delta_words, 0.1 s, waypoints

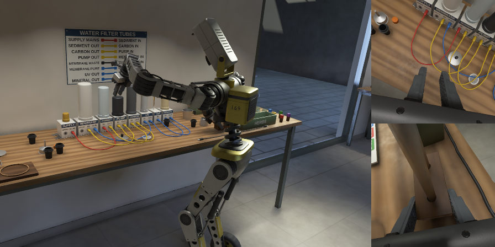R 277 691 2099, 62 71 34, 48 0 -88, 50. L -326 402 1659, -38 87 30, 62 0 78, 24. Base. Camera 727, 2 31 95, 100 -7 0

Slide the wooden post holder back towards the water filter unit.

R up 4 tipaway 0 close 6 L near 1 tipaway 1 B500500500
